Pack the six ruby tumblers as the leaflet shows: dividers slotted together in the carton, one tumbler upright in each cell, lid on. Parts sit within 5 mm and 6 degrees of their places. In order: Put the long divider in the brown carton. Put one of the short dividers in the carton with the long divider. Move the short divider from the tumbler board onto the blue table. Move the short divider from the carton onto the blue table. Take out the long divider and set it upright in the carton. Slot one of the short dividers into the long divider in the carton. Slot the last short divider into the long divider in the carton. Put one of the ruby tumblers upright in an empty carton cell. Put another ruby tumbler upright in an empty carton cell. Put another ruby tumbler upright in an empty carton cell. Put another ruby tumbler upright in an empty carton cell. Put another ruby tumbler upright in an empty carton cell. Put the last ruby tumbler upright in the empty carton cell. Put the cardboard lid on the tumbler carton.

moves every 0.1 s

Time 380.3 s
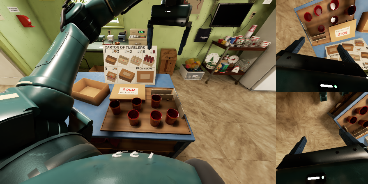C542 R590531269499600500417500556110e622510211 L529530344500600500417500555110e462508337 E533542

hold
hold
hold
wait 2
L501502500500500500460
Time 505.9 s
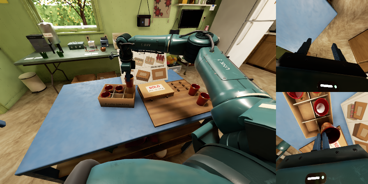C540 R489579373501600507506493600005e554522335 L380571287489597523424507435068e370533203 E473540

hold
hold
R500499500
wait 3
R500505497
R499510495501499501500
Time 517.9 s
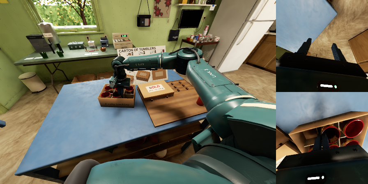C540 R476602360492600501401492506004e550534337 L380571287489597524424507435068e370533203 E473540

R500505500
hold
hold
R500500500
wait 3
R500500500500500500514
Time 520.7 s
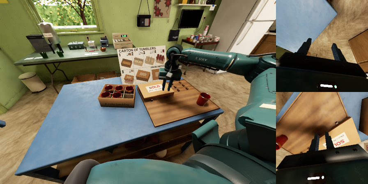C540 R548588359501600499401501515021e604534314 L380571287489597524424507435068e370533203 E473540

R554500500500502497500
R554499500500502498500
R554499500500502498500
R554500500500502497500
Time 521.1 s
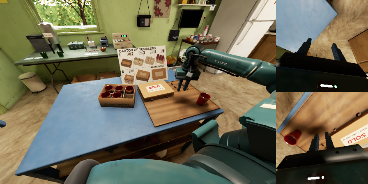C540 R572588358504600499402504518021e615538302 L380571287489597524424507435068e370533203 E473540

R554500500499502497500
R553501500499502498500
R551504500500502498500
R545506500500502498500
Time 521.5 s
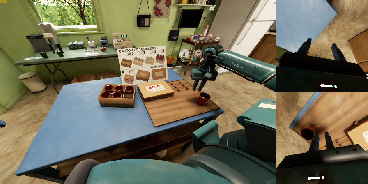C540 R592589358506600498402506520021e620541292 L380571287489597524424507435068e370533203 E473540

R533507500
R520507500e502506492
R509504500
hold
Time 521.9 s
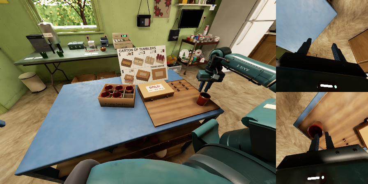C540 R602591358507600498403507521021e622543288 L380571287489597524424507435068e369533203 E473540

hold
R500501500
hold
R500500500
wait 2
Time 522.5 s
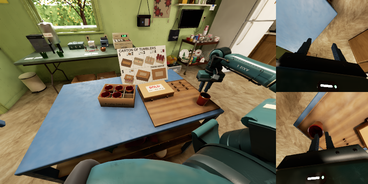C540 R602591358507600498403507521021e622543288 L380571287489597524424507435068e370533203 E473540

R500505498
R500511495
R500515496
R500517498499500500500
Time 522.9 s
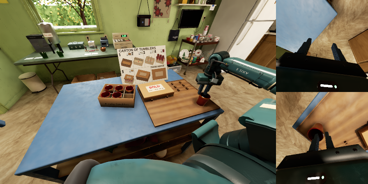C540 R602596356507600498403507521021e622543287 L380571287489597524424507435068e370533203 E473540

R500517499
R500515500
R499508500
hold
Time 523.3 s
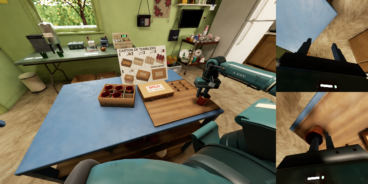C540 R602601356507600497403508521021e622543287 L380571287489597524424507435068e370533203 E473540

R500500500
R501500500500500500479
hold
R500500500
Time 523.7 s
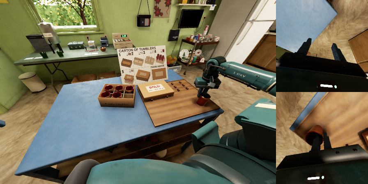C540 R602601356507600497403508521007e622543287 L380571287489597524424507435068e370533203 E473540

hold
hold
hold
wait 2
R500486500
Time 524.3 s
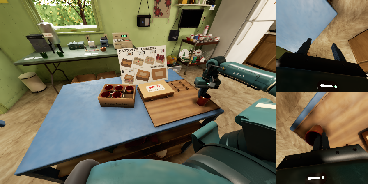C540 R602601356507600497403508521005e622543287 L380571287489597524424507435068e370533203 E473540

R500471500
R499460499
R498456499
R490457500500498500500
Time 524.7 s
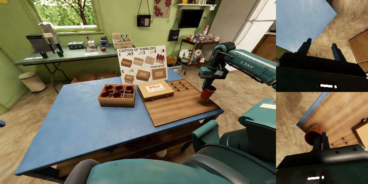C540 R602586356507600498403507521005e622542288 L380571287489597524424507435068e370533203 E473540

R479463500500497500500
R464477499500494499500
R450491499500491500500
R444498500500490500500
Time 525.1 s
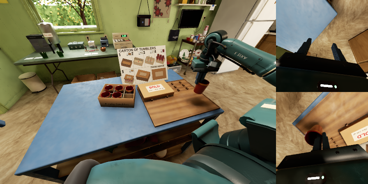C540 R587575356508600498401508513005e619540295 L380571287489597524424507435068e370533203 E473540

R443499500500491500500
R444500499500491501500e482487525
R443500499500490501500e480485526
R443500499500490501500e476484528
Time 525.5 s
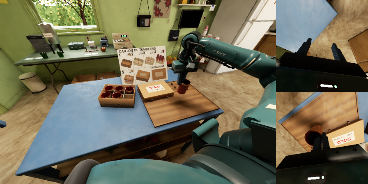C540 R559576356507600500400507496005e611535306 L380572287488597523424507435068e369533203 E473540

R444500499500491500500
R444500499501491500500
R443500499501490500500
R443500500500490501500
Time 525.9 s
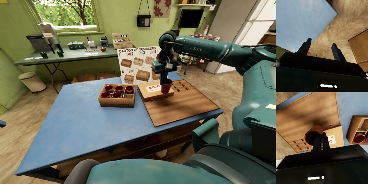C540 R537575356508600501402508484005e598529319 L380571287488597523424507435068e369533203 E473540

R444500499500491501500
R444500499500491500500
R443499499500490500500e453489520
R443499499501490500500e453490516
